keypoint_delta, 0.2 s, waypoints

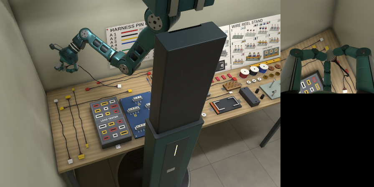R -405 911 982, -49 87 4, 52 25 82, 23, tips 0 -10 130, 22 13 138, -22 12 138. Base. Camera 1924, 1 75 67, 100 -2 0

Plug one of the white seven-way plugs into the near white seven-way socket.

R473464472511506537491490516t500500500i476486482m525486481 B500500500
